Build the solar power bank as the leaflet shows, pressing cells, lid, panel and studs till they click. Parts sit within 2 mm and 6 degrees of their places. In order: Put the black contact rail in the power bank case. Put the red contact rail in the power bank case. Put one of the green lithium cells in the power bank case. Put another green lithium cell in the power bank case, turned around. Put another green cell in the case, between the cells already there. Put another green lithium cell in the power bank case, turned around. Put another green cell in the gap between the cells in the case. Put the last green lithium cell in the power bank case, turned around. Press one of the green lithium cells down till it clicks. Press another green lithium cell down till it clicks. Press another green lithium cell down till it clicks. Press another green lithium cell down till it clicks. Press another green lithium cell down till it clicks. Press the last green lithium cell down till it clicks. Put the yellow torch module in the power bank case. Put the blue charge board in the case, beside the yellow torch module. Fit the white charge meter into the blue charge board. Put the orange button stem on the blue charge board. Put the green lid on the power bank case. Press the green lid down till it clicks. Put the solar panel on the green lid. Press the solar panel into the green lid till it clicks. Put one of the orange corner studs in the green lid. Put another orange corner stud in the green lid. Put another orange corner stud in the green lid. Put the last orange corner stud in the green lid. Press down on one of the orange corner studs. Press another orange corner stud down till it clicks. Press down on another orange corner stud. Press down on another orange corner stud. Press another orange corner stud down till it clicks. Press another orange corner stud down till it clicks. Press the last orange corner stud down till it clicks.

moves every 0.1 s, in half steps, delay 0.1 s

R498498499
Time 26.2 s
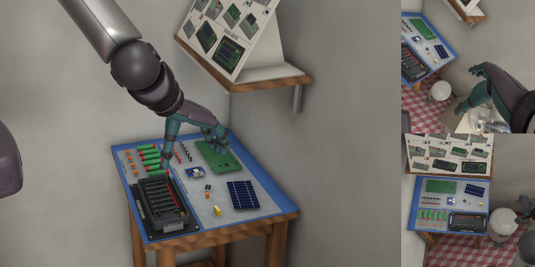C528 R497614439500600500581500559096t515488623i521606624m504606625r487607622l472604602e425492434

B500505500
B499518500
B498534500
B497546500
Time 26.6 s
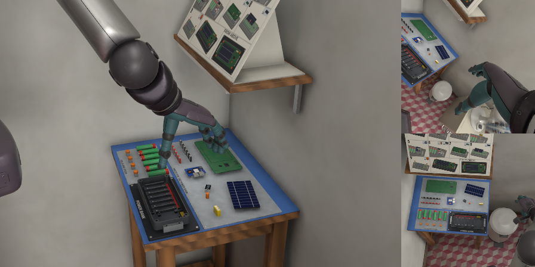C528 R493614444499600500581500559096t515488623i521606624m504606625r487607622l472604602e420492439

B496549501
B496545501
B498533500
B499516499
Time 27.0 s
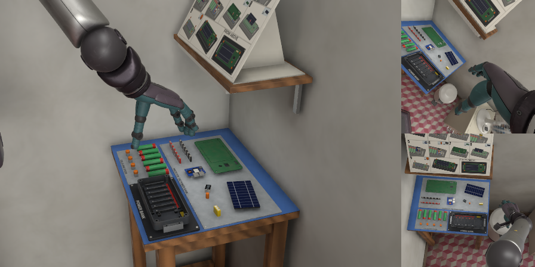C528 R479613461500600500581500559096t515488623i521606624m504606625r487607622l472604602e407492454

R506502492
hold
R500500496
hold
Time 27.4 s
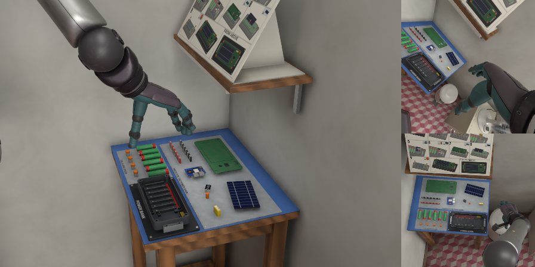C528 R480614459500600500581500559096t515488623i521606624m504606625r487607622l472604602e408493454

hold
hold
hold
hold
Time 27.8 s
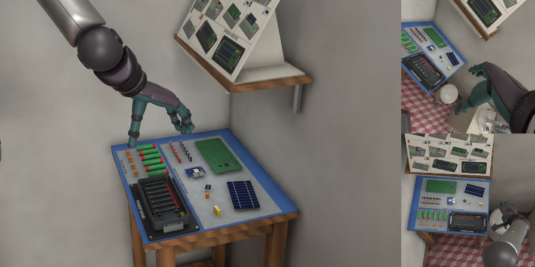C528 R479614460500600500581500559096t515488623i521606624m504606625r487607622l472604602e407492454

R499484497
R498466499
R498436499
R498412499
R496394498
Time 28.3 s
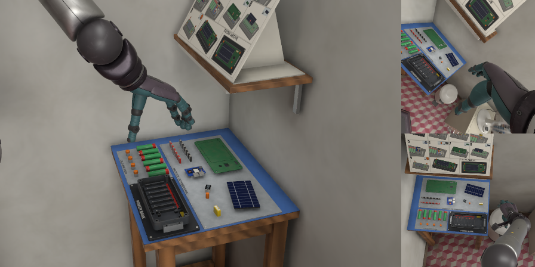C528 R480609460500600500581500559096t515488623i521606624m504606625r487607622l472604602e403491454

R497386497
R497388497
R499400497
R499422497
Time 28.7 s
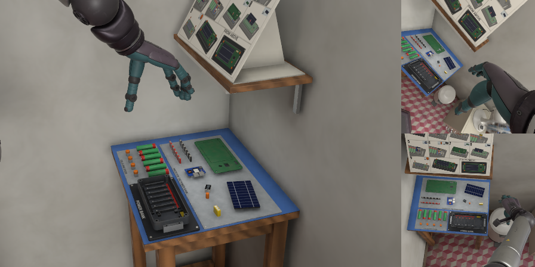C528 R479591460500600500581500559096t515488623i521606624m504606625r487607622l472604602e389488452

R499446497
R498470499
R498486499
hold
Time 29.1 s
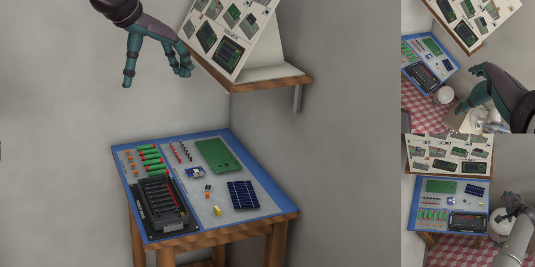C528 R479581460500600500581500559096t515488623i521606624m504606625r487607622l472604602e383487450

hold
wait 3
R498504499
R498510499e500510500
R498518499e500518500
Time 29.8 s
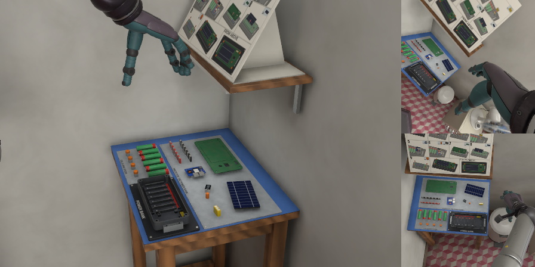C528 R479581460500600500581500559096t515488623i521606624m504606625r487607622l472604602e382487450

R499526497e498528499
R499532497e498536499
R501542498e498544499
R500550500e500552500
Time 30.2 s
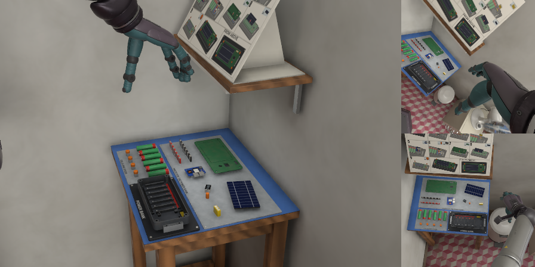C528 R479584460500600500581500559096t515488623i521606624m504606625r487607622l472604602e382491450

R500558500e502556501
R498564499e506556502
R498564499e506554502
R498558499e504554502
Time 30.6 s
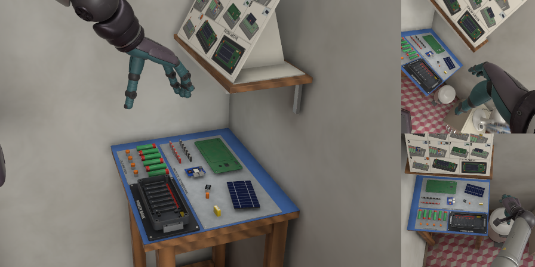C528 R479595460500600500581500559096t515488623i521606624m504606625r487607622l472604602e383502450

R498556499e502554501
R498556499e500554500
R499556497e500554500
R499552497e498554499
